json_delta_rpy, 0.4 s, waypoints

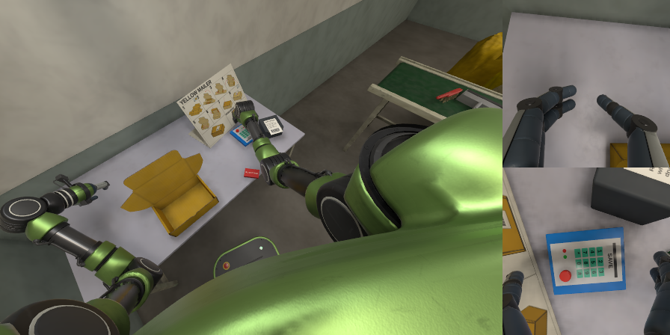R 755 -286 62, 8 -23 -97, -94 -33 0, 126, tips 0 -95 132, 12 95 134, -12 94 134. L 578 428 185, 50 10 -86, 28 -96 5, 30, tips 0 24 146, 12 -23 146, -12 -23 146. Base. Camera 95 -27 820, 45 -21 -87, -42 -91 0

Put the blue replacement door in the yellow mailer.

{"right": {"position": {"x": -0.1, "y": -0.3, "z": -8.1}, "rotation": {"roll": 0.1, "pitch": -0.2, "yaw": 0.0}, "thumb": {"thumb_x": 0.0, "thumb_y": -0.2, "thumb_z": -0.1}, "index": {"index_x": 0.0, "index_y": 0.1, "index_z": 0.2}, "middle": {"middle_x": 0.0, "middle_y": 0.0, "middle_z": 0.1}}, "left": {"position": {"x": 0.4, "y": 0.2, "z": -0.4}, "thumb": {"thumb_x": 0.0, "thumb_y": 0.4, "thumb_z": -0.3}, "index": {"index_x": 0.0, "index_y": -0.7, "index_z": -0.1}, "middle": {"middle_x": 0.0, "middle_y": -0.3, "middle_z": 0.1}}, "base": {"forward": 0.1, "left": -0.1, "turn_left": 0.0}}
